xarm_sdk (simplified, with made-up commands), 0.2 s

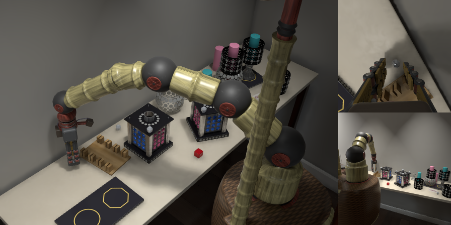R 620 487 811, -1 -1 -100, 97 -22 0, 42. Base. Camera -546 819 2056, 63 -42 -65, -52 -85 5
arm.set_servo_cartesian([620.3, 486.9, 810.7, -179.8, 0.4, 77.0])
arm.set_gripper_position(270)
base.move(0.0, 0.0, 0.0)

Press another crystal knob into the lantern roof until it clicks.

arm.set_servo_cartesian([623.6, 486.9, 794.0, -180.2, 0.4, 77.0])
arm.set_gripper_position(12)
base.move(-0.1, -0.1, 0.0)
